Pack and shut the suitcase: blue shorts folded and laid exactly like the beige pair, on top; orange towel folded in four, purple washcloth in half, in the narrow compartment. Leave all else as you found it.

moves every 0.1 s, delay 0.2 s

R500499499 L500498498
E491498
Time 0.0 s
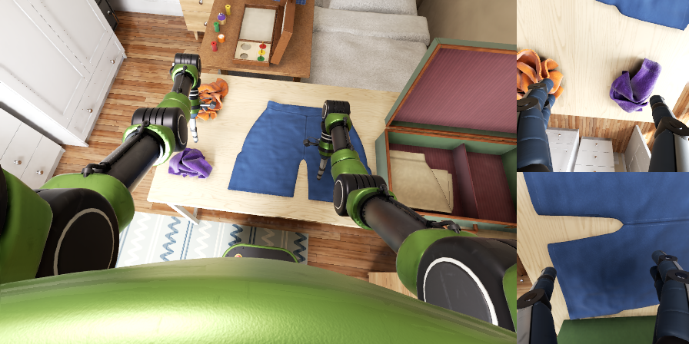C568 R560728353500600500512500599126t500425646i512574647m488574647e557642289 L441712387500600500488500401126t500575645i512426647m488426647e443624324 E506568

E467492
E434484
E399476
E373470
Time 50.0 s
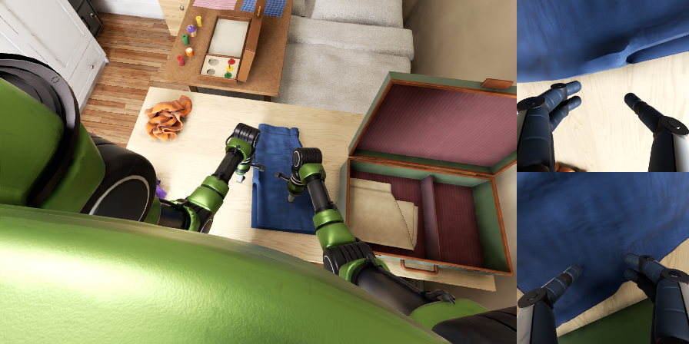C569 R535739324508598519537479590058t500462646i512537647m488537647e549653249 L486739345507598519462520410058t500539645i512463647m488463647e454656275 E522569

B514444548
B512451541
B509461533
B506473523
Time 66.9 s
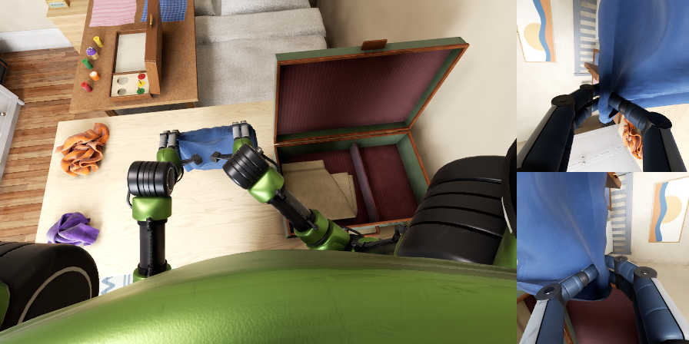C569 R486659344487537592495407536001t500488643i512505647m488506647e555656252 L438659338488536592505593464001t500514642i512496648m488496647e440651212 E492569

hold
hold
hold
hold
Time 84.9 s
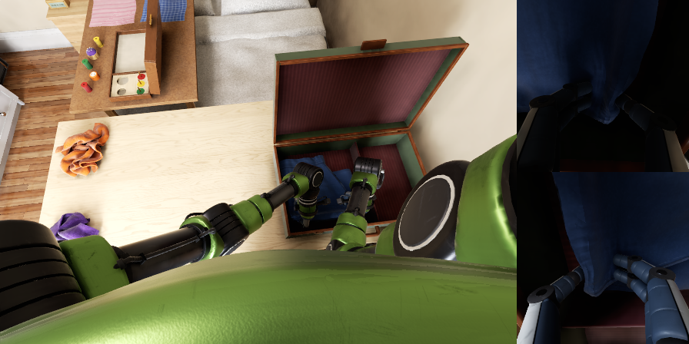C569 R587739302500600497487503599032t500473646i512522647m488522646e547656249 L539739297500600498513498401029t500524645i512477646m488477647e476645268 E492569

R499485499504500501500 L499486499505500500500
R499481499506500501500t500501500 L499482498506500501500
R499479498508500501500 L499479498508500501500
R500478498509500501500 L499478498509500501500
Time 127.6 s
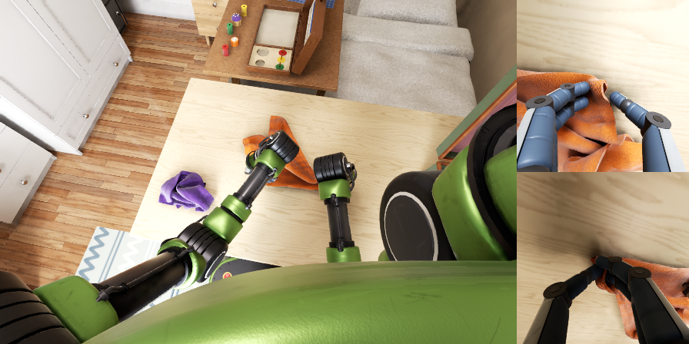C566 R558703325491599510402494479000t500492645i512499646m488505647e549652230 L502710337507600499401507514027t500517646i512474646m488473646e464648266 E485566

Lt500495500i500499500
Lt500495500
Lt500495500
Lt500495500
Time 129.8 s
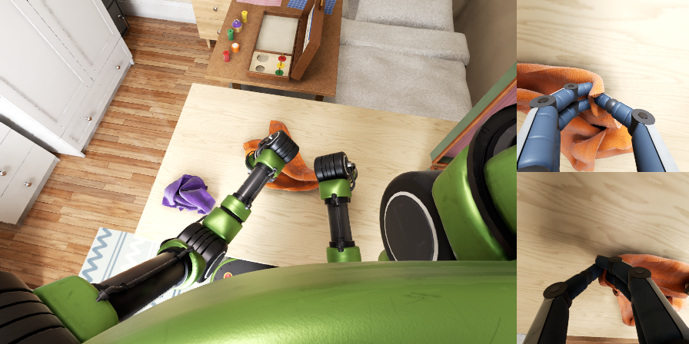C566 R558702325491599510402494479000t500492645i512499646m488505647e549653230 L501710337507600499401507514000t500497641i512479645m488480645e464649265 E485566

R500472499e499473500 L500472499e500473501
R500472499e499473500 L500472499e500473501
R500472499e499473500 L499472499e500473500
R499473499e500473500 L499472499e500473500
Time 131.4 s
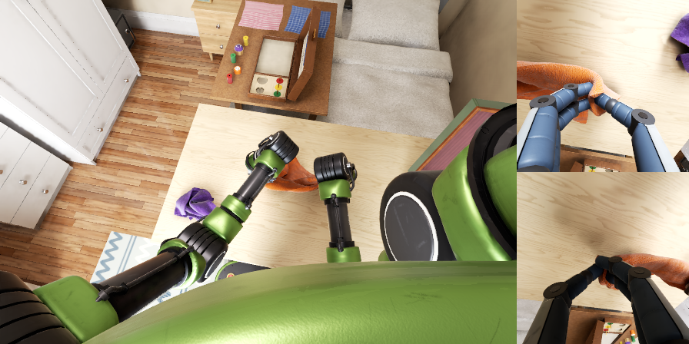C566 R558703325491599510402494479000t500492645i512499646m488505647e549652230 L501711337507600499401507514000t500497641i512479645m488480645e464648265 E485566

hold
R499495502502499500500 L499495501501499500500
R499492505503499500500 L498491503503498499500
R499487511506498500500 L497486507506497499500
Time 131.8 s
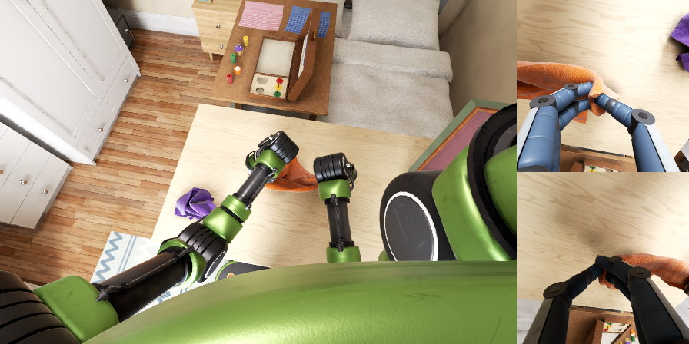C566 R558703325491599510402494479000t500492645i512499646m488505647e549652229 L501711337507600499401507514000t500497641i512479645m488480645e464648265 E485566

R498484516508497499500 L496482509508495499500
R498479522510496499500 L496477513510494499500
R497475526512495498500 L496473516512493498500
R497472529513495498500 L496471518513492498500
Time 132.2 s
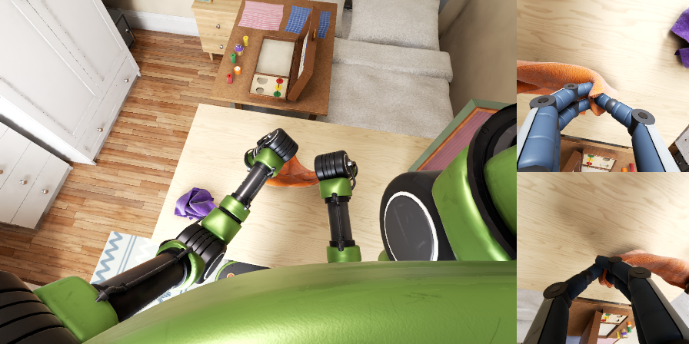C566 R558699330492598517403496476000t500492645i512499646m488505647e549652230 L501707340508600506401507510000t500497641i512479645m488480645e463648265 E485566

R497472529514495498500 L495470518513492498500
R497472529514495499500 L495470518513492498500
R497472529514495499500 L495470518513492498500
R497472530514495499500 L496470518514492497500
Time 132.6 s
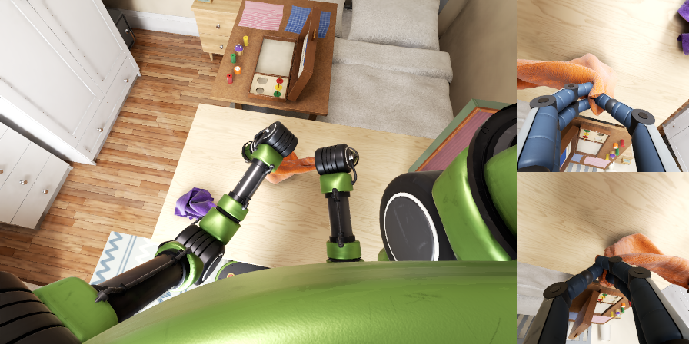C566 R557691340492595530405502470000t500492645i512499646m488505647e549652232 L500697347509597521400509503000t500496641i512480645m488480645e463649264 E485566

R497472530514495498500 L496470518514492497500
R497473530514495498500 L496470518514492498500
R497473529514494498500 L496470518514491498500
R497473529514494499500 L497470518514491498500
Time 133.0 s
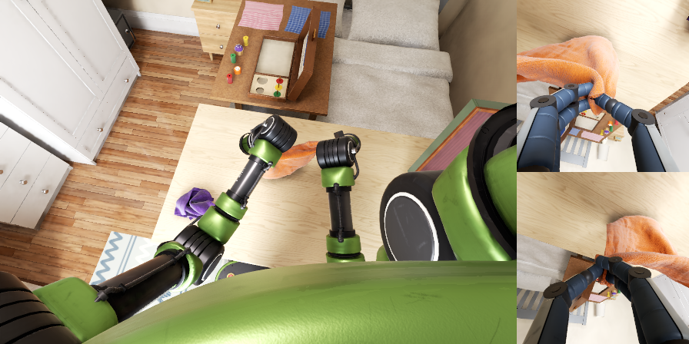C566 R557682349492590543406508466000t500492645i512499646m488505647e549653235 L499688353510593535401512496000t500496641i512480645m488480645e462649264 E485566

R497473529514495499500 L497470518513492498500
R496473530514495499500 L497470518513492498500
R496473530514495498500 L497470518513492498500
R496473530514495498500 L497470518514492497500
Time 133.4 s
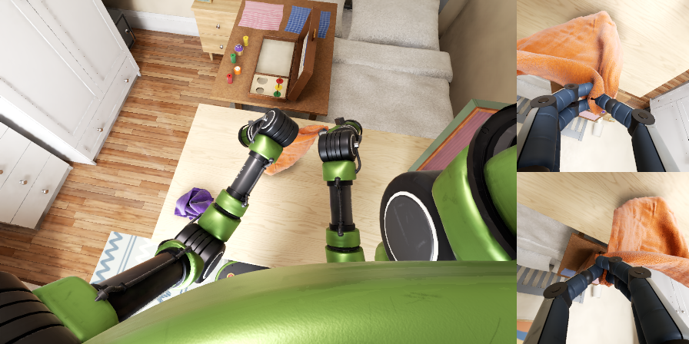C566 R556672362490581557409516461000t500492645i512499646m488505647e549654239 L498677361507585551402516488000t500496641i512480645m488480645e463648265 E485566

R496473530514495498500 L497471518514492497500
R496473530514495498500 L497471518514492498500
R496473530514494498500 L498471519514492498500
R496473530514494499500 L498470519514492498500
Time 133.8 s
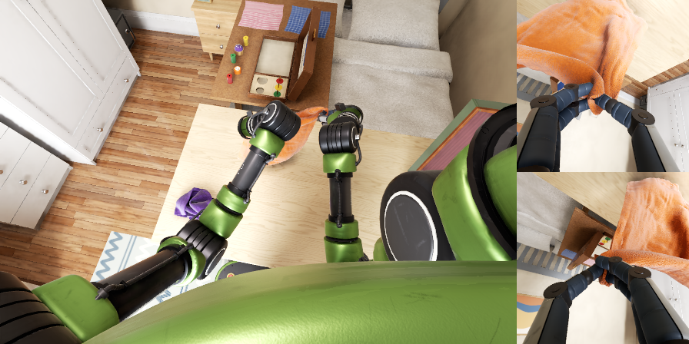C566 R555663372488572569412524459000t500492645i512499646m488505647e548655244 L497667367505576565404522481000t500496641i512480645m488480645e464647266 E485566

R496473530514495499500 L498471519514492497500
R496473530514495499500 L498471518513492498500
R496473530515495498500 L498471518513492498500
R496473530514495498500 L498470519514492498500t500481488i500518494
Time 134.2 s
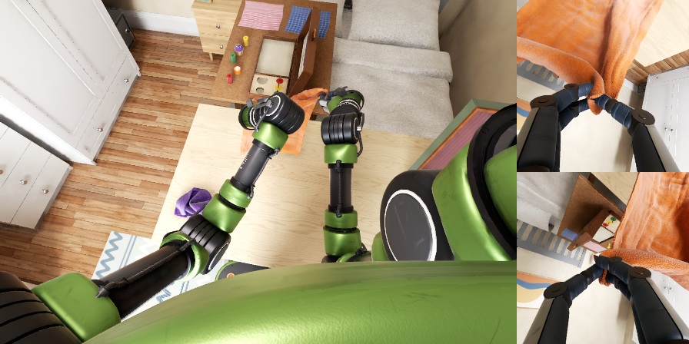C566 R553655383484560578415532458000t500492644i512499646m488505647e548656250 L496657375500565576407527477000t500496641i512480645m488480645e466646269 E485566

R496473530514495498500 L498471519514492497500
R496473530514495499500 L499471519514491497500m500517494
R496474529514495499500 L499471519513492497500i500519493m500518494
R496476526513495499500 L499474517512493498500t500481487
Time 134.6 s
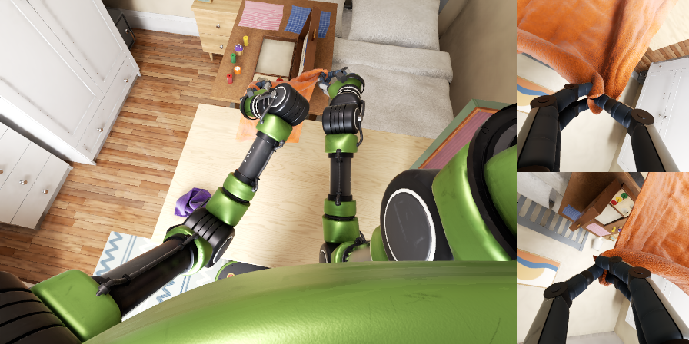C566 R552645394481548586419541459000t500493644i512499646m488505647e548657257 L496647382494553585410534473000t500496641i512480645m488480645e468643272 E485566

R496479522511496498500 L499477515511494499500
R497483517509497499500 L498483511508495499500
R497487512506498499500 L499487507506496499500
R498492506504498500500 L499492503
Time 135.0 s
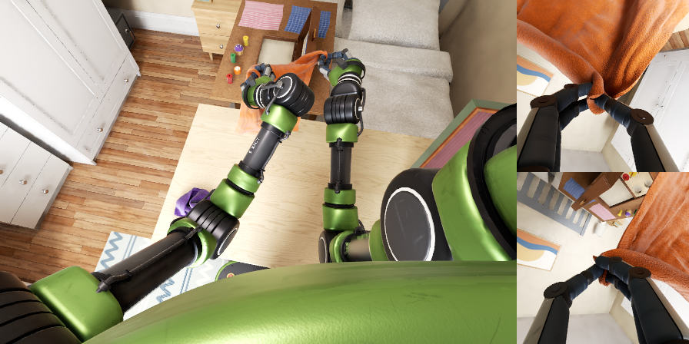C567 R551638404477535591421548461000t500493644i512499646m488505647e548657264 L496639388488541590413540470000t500496641i512480645m488480645e471640276 E485566

hold
R499498499
hold
hold
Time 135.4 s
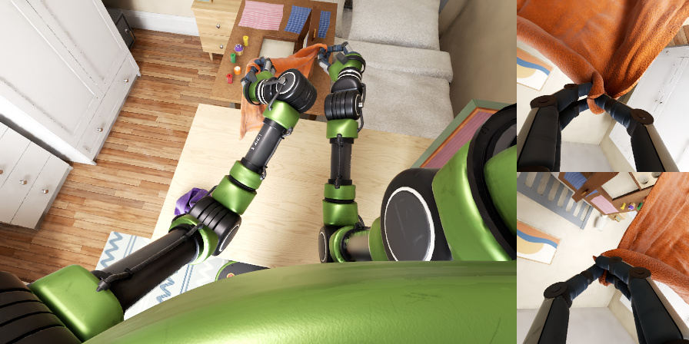C567 R551635406475531592422550461000t500493644i512499646m488505647e548656267 L496636390486538592414542470000t500496641i512480645m488480645e472639277 E485566

hold
hold
L498498498
hold
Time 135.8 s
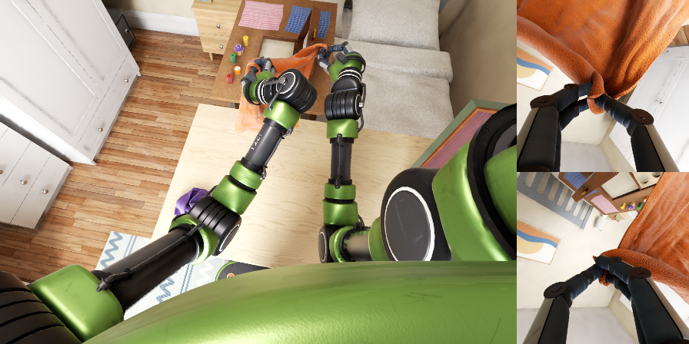C566 R551635407475531592422550461000t500493644i512499646m488505647e548656267 L496636390486538592414542470000t500496641i512480645m488480645e472639278 E485566

hold
L499499498
hold
hold
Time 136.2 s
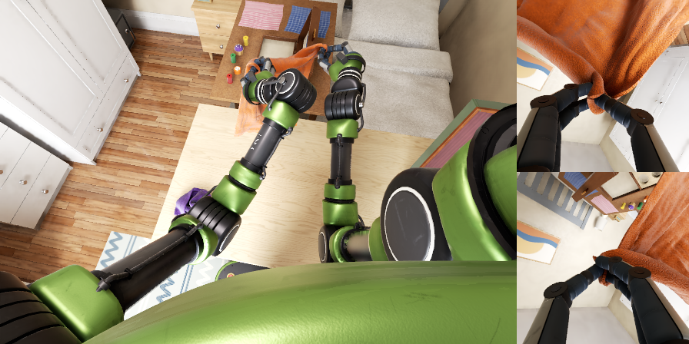C567 R551635406475531592422550461000t500493644i512499646m488505647e548656267 L495636390486538592414542470000t500496641i512480645m488480645e472639278 E485566

hold
hold
hold
hold
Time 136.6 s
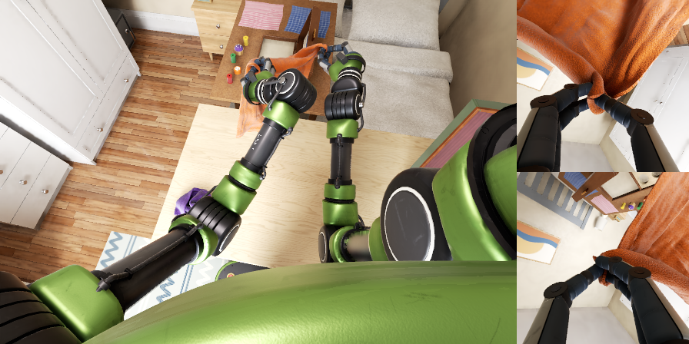C567 R551635406475531592422550461000t500493644i512499646m488505647e548656267 L495636390486538592414542470000t500496641i512480645m488480645e472639278 E485566

hold
hold
hold
hold
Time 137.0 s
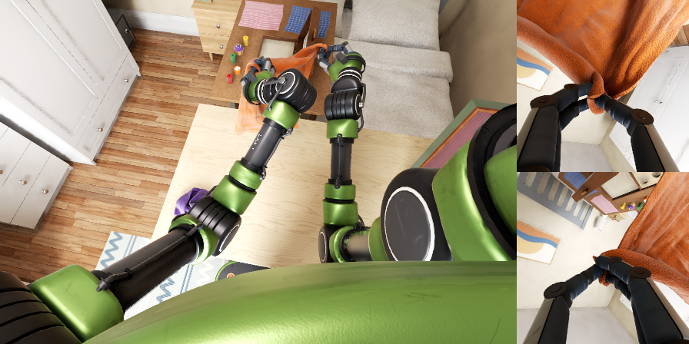C567 R551635406475531592422550461000t500493644i512499646m488505647e548656267 L495636390486538592414542470000t500496641i512480645m488480645e472639278 E485566

hold
hold
hold
hold
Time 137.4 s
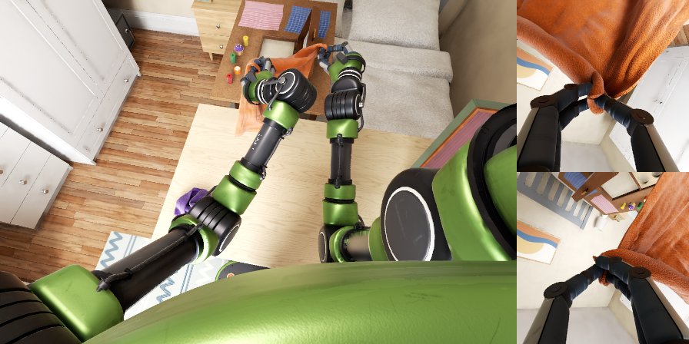C567 R551635406475531592422550461000t500493644i512499646m488505647e548656267 L495636390486538592414542470000t500496641i512480645m488480645e472639278 E485566

hold
hold
hold
hold
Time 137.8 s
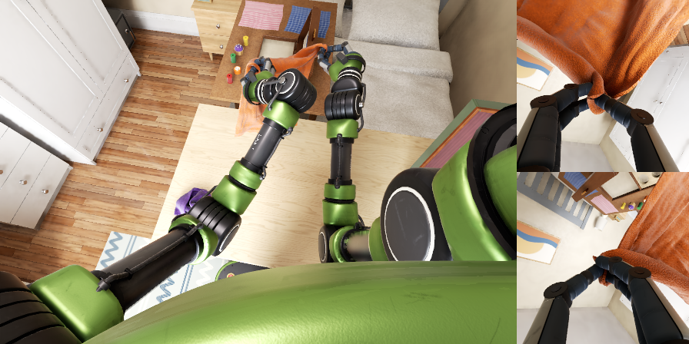C567 R551635406475531592422550461000t500493644i512499646m488505647e548656267 L495636390486538592414542470000t500496641i512480645m488480645e472639278 E485566

hold
hold
hold
hold
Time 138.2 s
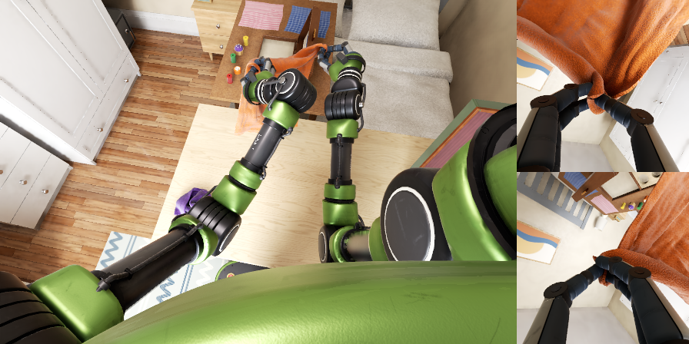C567 R551635406475531592422550461000t500493644i512499646m488505647e548656267 L495636390486538592414542470000t500496641i512480645m488480645e472639278 E485566

hold
hold
hold
hold
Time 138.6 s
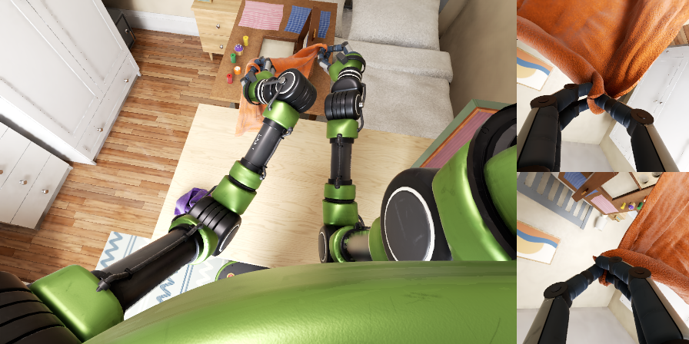C567 R551635406475531592422550461000t500493644i512499646m488505647e548656267 L495636390486538592414542470000t500496641i512480645m488480645e472639278 E485566

hold
hold
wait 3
R496498499 L496499498 B500499499
R491498500 L492499499501499500500 B499498497
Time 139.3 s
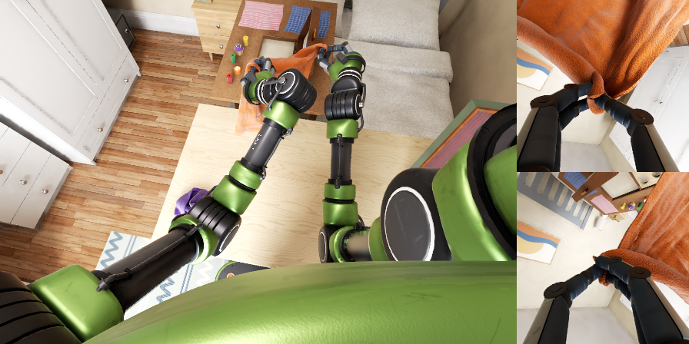C567 R551635406475531592422550461000t500493644i512499646m488505647e548656267 L495636390486538592414542470000t500496641i512480645m488480645e472639278 E485566

R485499502500499500500 L486499499501498500500 B497496494
R479499503500498500500 L480499500500497500500 B496494490
R472499505500497500500 L473499499500497500500 B495491487
R466498506500496500500 L468499500500497500500 B494490485
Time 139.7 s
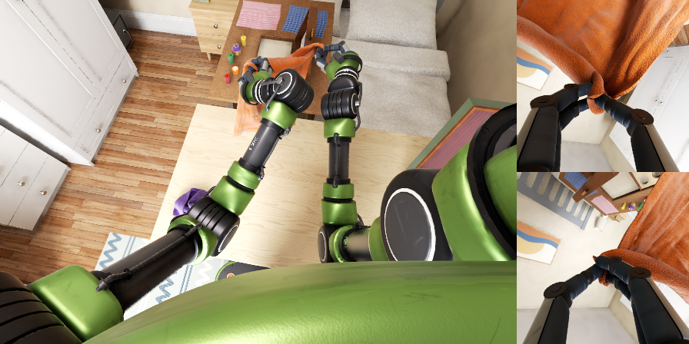C567 R548635407474532591423550461000t500493644i512499646m488505647e548656268 L493636390485537592415542469000t500496641i512480645m488480645e472639277 E485566

R460499508500496500500 L463500500500496500500 B493488483
R455499508501495500500 L458499500500495500500 B493487481
R451499508501495500500 L454499499500495500500 B492486479
R449499508500495500500 L452499499501495500500 B492486479
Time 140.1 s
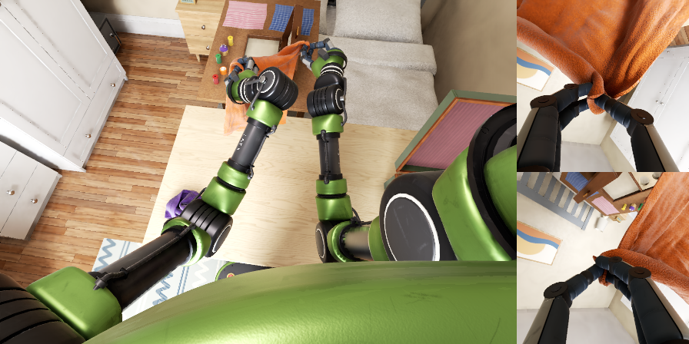C567 R536635410471532590424550458000t500493644i512499646m488505647e546656271 L482636391481538591416542465000t500496641i512480645m488480645e466641277 E485566

R448499507500495500500 L451499498501494500500 B491486479
R447498506500495500500 L451498496501494500500 B492486479
R449499505500495500500 L453499496500494500500 B492487479
R451498504500495500500 L455499496500495500500 B492487480
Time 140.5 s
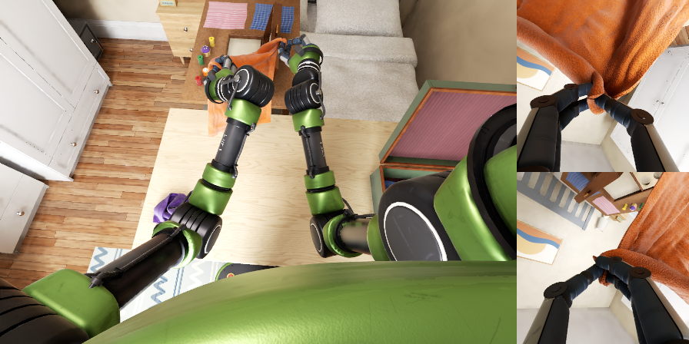C567 R522635413466531589426550454000t500493644i512499646m488505647e544655275 L468636391477537590418542461000t500496641i512480645m488480645e462643276 E485566

R454499504500495499500 L459499496500495500500 B493488482
R459499503500495499500 L462499495500496500500 B494489484
R465499502 L468499495500496500500 B495491486
R471499501500497500500 L473499496 B495493489
